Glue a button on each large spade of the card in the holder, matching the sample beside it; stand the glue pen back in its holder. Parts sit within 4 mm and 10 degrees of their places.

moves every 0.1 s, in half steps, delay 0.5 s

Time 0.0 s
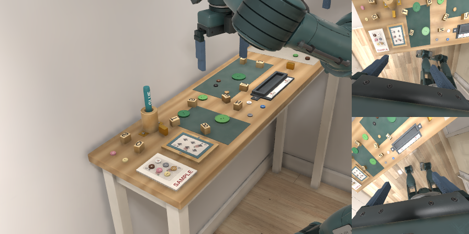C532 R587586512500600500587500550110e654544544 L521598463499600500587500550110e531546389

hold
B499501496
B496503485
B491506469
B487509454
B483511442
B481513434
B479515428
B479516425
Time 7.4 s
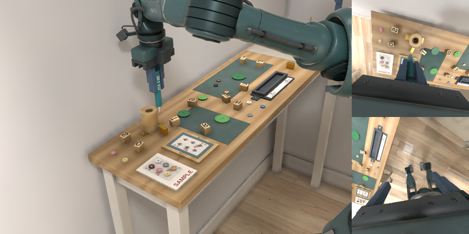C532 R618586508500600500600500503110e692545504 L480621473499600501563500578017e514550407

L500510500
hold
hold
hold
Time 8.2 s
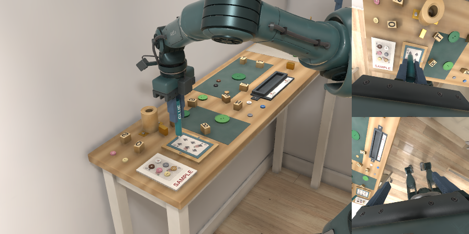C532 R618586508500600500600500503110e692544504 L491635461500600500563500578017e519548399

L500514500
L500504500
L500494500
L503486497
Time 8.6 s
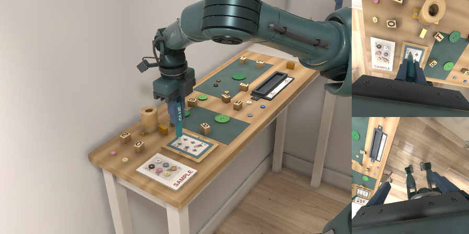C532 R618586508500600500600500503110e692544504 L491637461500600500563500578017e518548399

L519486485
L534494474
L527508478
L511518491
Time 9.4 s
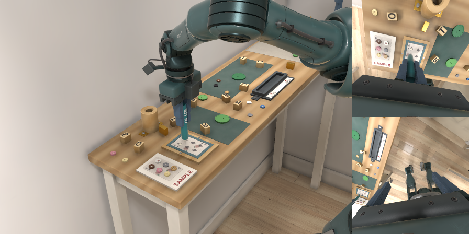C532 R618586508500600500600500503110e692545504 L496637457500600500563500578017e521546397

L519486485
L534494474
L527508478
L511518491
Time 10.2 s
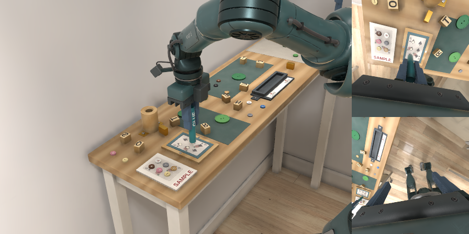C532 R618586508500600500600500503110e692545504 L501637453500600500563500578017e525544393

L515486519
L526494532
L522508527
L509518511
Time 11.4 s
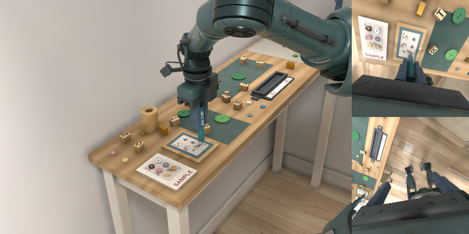C532 R618586508500600500600500503110e692544504 L505638458500600500563500578017e523544396

L498514499
L501502498
L501492498
L497484503
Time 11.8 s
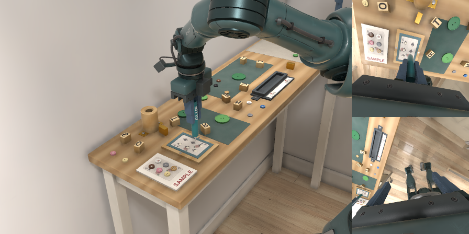C532 R618586508500600500600500503110e693544504 L502636460500600500563500578017e521545398

L481486515
L465496528
L473510522
L489518509
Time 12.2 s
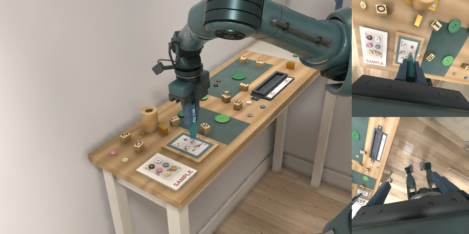C532 R618586508500600500600500503110e693544504 L500638462500600500563500578017e519546399

L499512502
L500502500
L500486500
L500474500
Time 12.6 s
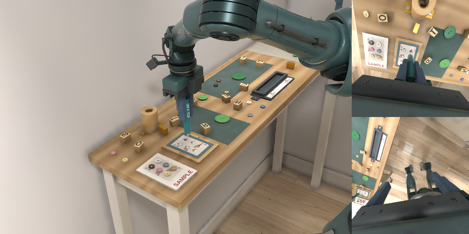C532 R618586508500600500600500503110e693544504 L496637465500600500563500578017e518547401

L500478500
L500490500
hold
hold
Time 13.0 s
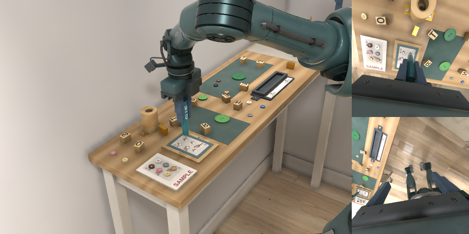C532 R618586508500600500600500503110e693544504 L495638466500600500563500578017e516548403

L498474499
L492448506
L469436522
L444442542
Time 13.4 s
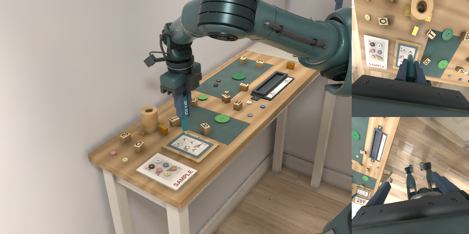C532 R618586508500600500600500503110e693544504 L495635466500600500563500578017e517547401

L423458559
L415474565
L418490562
L426506556
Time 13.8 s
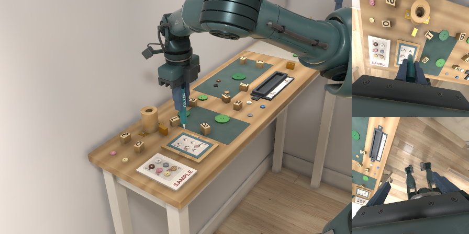C532 R618586508500600500600500503110e692544504 L495629466500600500563500578017e519546400

L453536534
L482562514
L498570501
L500562500
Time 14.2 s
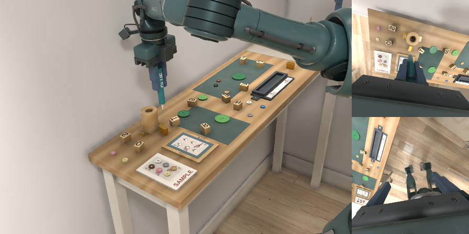C532 R618586508500600500600500503110e692544504 L478620479501600500562499578017e512551410

L500546500
L500528500
L500512500
hold
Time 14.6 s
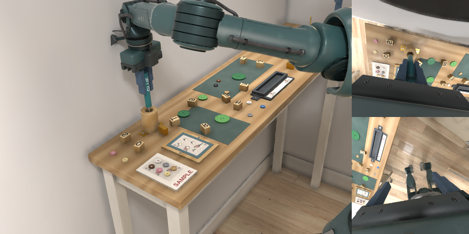C532 R618586508500600500600500503110e693544504 L470626484501600500562499578017e506559420

hold
hold
L500500500500500500527
hold
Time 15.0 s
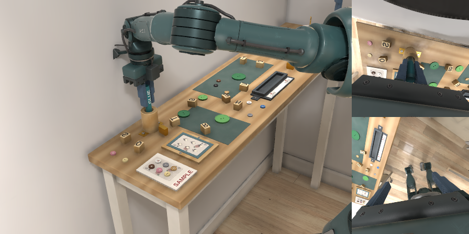C532 R618586508500600500600500503110e693544504 L470637485500600500562500578017e505562421

hold
hold
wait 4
L511502491500506500500
L530504475500516500500
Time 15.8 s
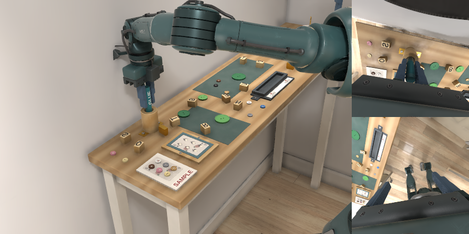C532 R618586508500600500600500503110e692544504 L470637485500600500562500578025e505562421

L548506455500532500500
L557510437500546500500
L542516427502554501500
L505520424502558501500
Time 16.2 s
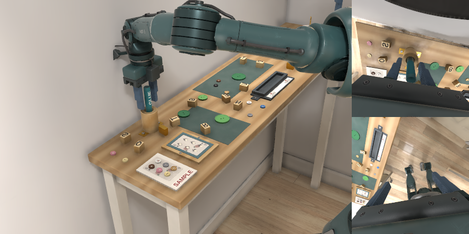C532 R618586508500600500600500503110e692544504 L470637485500600500562500578044e505562421

L464522428500558500500
L434524433500554500500
L417522439500550500500
L412522444500548500500
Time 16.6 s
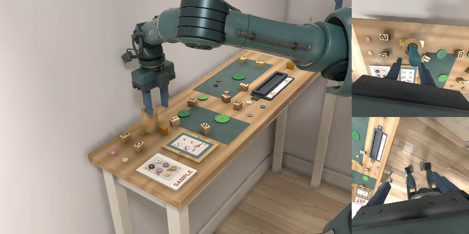C532 R618586508500600500600500503110e692544504 L477638478500600500574500567044e509555413

L422518451500542500500
L440514462500532500500
L463508477499522502500
hold
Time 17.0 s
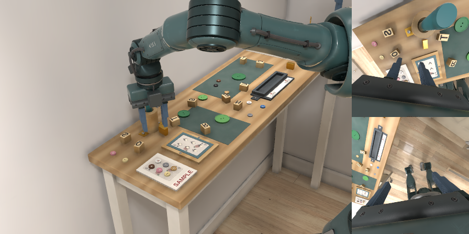C532 R618586508500600500600500503110e692545504 L474643461500600500596500527044e512554405

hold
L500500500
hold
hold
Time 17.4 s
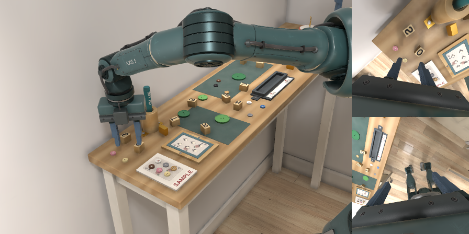C532 R618586508500600500600500503110e693545504 L458647450501600501600499498044e510561405

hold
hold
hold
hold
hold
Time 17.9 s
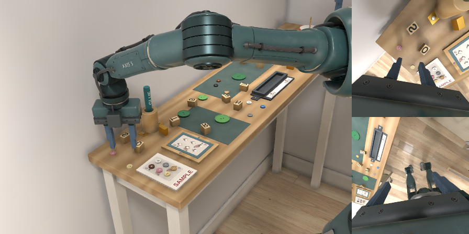C532 R618586508500600500600500503110e693544504 L456647449500600500600500494044e509562406

hold
L501502496500490500484
L505502491500480500500
L506504485500470500500
L507506483501464498500
L507506483501462498500
L507506483498462499500
L507506481498460499500
L507506481500460500500
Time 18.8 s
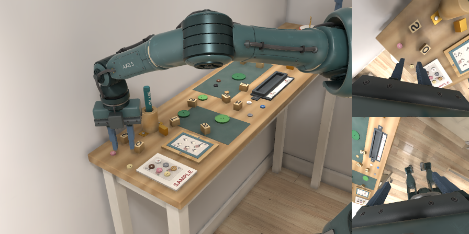C532 R618586508500600500600500503110e692544504 L456647448500600500600500501032e510561405

L507510481500462500500
L506516485500466500500
L507532491500480500500
L503542497500492500500
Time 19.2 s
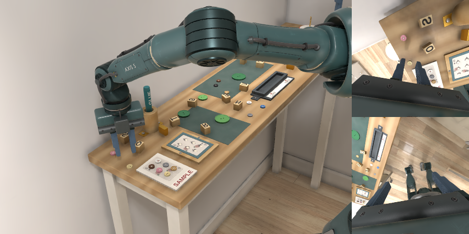C532 R618586508500600500600500503110e692544504 L458649444500600500595500530028e511559404

L500538500
L498522499
L500510500
hold
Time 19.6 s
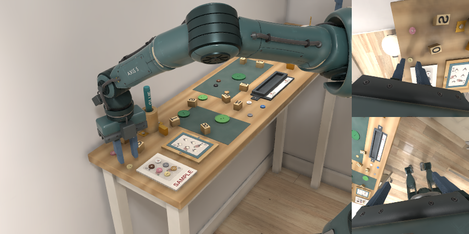C532 R618586508500600500600500503110e692544504 L459651441500600500585500552028e512558403

hold
hold
hold
L502502501
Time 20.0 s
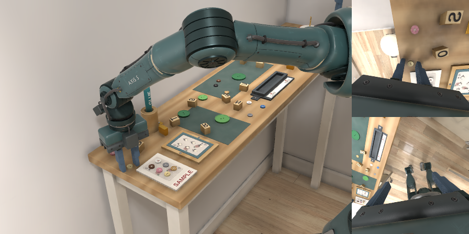C532 R618586508500600500600500503110e692544504 L459657440500600500583500555028e510560405

L502496501
hold
L499496502
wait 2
L500500500500500500482
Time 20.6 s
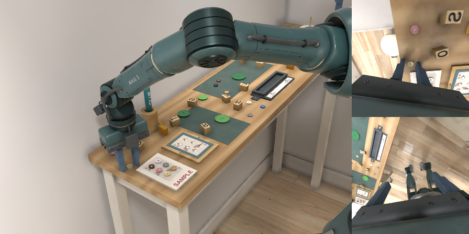C532 R618586508500600500600500503110e693545504 L459657441499600500583501555028e510560405

hold
hold
hold
hold
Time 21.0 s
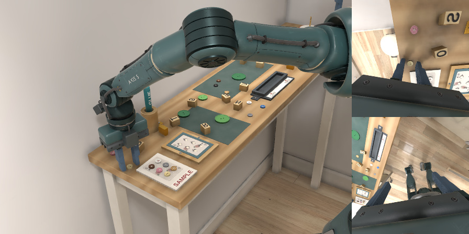C532 R618586508500600500600500503110e693544504 L459657441500600500583500555028e510560405

hold
L500474500
L504450501500496500500e515470492
L526438505500478500500
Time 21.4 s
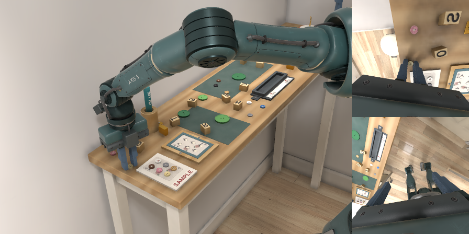C532 R618586508500600500600500503110e692544504 L459657441500600500583500555015e510560405

L547444511500458500500
L560464517499446498500
L565486519499442498500
L567498519501438498500
L567500519501438498500
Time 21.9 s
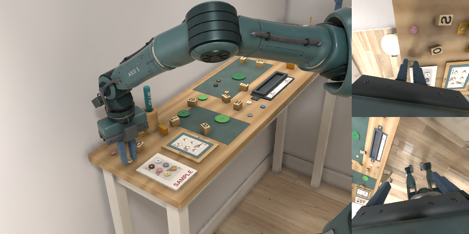C532 R618586508500600500600500503110e692544504 L460650441500600500582500557015e512557404

L568500517501438498500
L566500517498438499500
L565500519498438499500
L567502519500438500500
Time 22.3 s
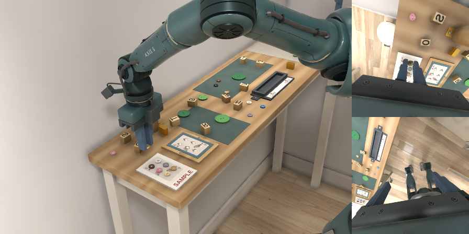C532 R618586508500600500600500503110e692545504 L471644444500600500559500581015e517546403

L565512519501440498500e513464543
L562522515501444498500
L542536512500460500500
L521540506500480500500
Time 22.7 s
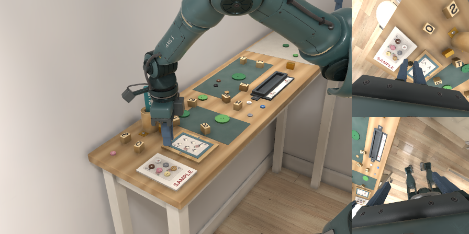C532 R618586508500600500600500503110e692544503 L485644448500600500518500598015e522538406

L506528502
L500510500
L500500500500500500500
L500500500
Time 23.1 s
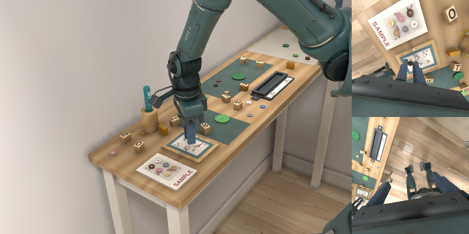C532 R618586508500600500600500503110e692544504 L499646452500600500475500597015e524530416

hold
hold
hold
L499508502
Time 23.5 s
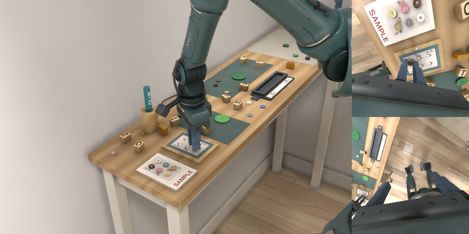C532 R618586508500600500600500503110e692544504 L501652453500600500467500594015e522532421

L499516504
L499518502
L500512500
L500506500
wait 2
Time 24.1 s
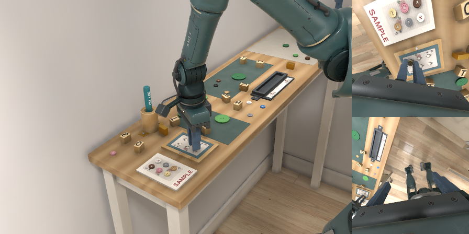C532 R618586508500600500600500503110e693544504 L501652453500600500467500594015e521532421

L500500500
hold
hold
hold
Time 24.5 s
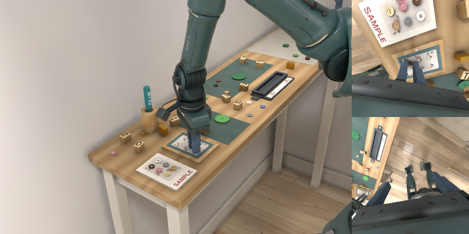C532 R618586508500600500600500503110e693544504 L501655453500600500467500594015e520533423

L500500500500500500510
L500500500500500500504
hold
L501480502
L502458507500504500500
L512448532500518500500
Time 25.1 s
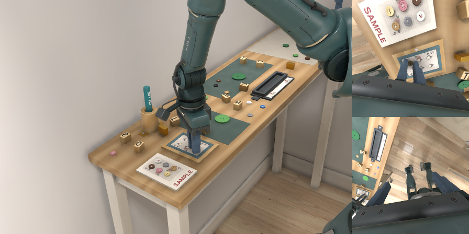C532 R618586508500600500600500503110e693544504 L501655453500600500467500594015e520533423

L524454563500538500500
L534472586500550500500
L537492598500556500500
L540504601500558500500
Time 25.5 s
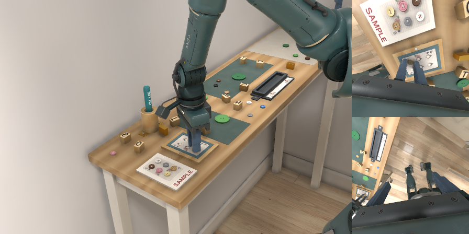C532 R618586508500600500600500503110e693544504 L501652453500600500467500594019e520533422

L540506603500560500500e466534555
L538504602502560501500e467540557
L539504605502560499500e465548557
L539504605502558499500e467556559
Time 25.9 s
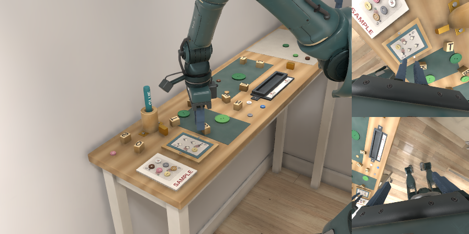C532 R618586508500600500600500503110e692544504 L507644467500600500494500600019e523530422

L539504605502558501500e473558565
L539502605502558501500e487550575
L539502605502558501500e503534586
L539502605502558499500e519520595
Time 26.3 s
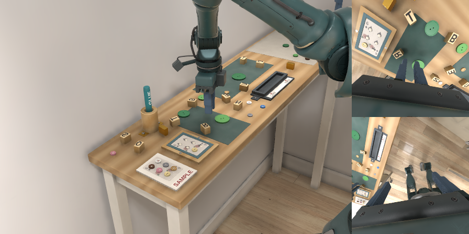C532 R618586508500600500600500503110e692544504 L515645489500600500537500593019e516537433

L538502602502558499500
L534502586502548499500
L528500564502536499500
L516500538502520501500
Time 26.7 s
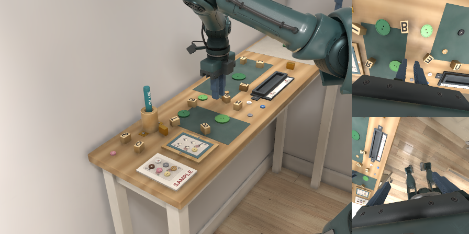C532 R618586508500600500600500503110e692544504 L523646511500600499572501570019e511549447

L506500516502508501500
hold
L500498500
hold
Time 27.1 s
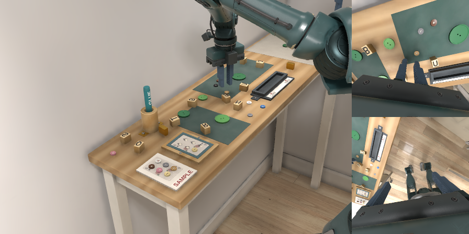C532 R618586508500600500600500503110e692544504 L530647530500600499592500539019e516552466

hold
hold
L499522504500502500509
L498542506500504500500
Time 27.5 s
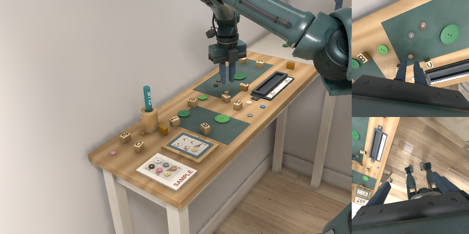C532 R618586508500600500600500503110e692544504 L531647533500600500594500533019e518553470

L498548506
L499540502
L500528500
L500518500
hold
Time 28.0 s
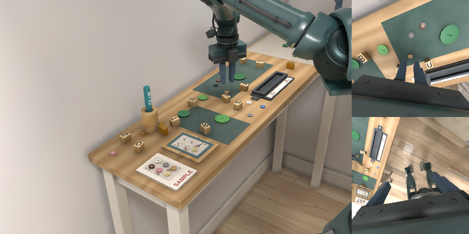C532 R618586508500600500600500503110e692544504 L531648533500600500595500533021e518553471

hold
hold
L500504500
hold
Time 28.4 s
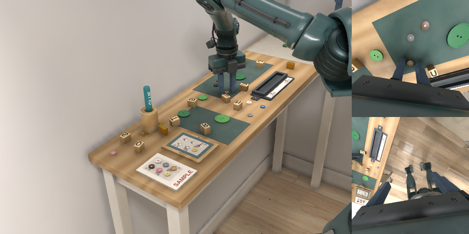C532 R618586508500600500600500503110e692544504 L531657534500600500595500531028e518557474

hold
L500500500
L500498500
L500496500
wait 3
L500500500500500500482
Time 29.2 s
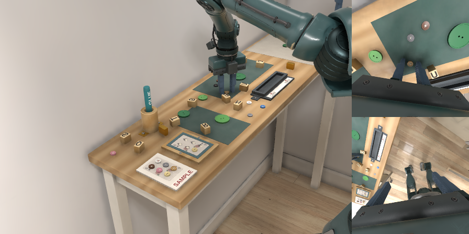C532 R618586508500600500600500503110e693544504 L531657534500600500595500531028e519557475

hold
hold
hold
hold
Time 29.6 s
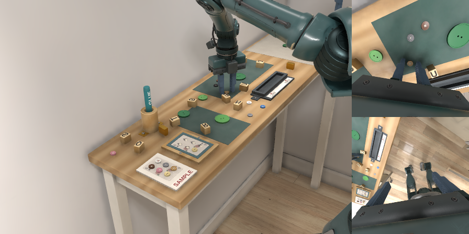C532 R618586508500600500600500503110e693544504 L531657534500600500595500531028e518557474

hold
L498474499
L498448493500502500500
L490434470500512500500
L479442442500524500500
L472464422500534500500e458500407
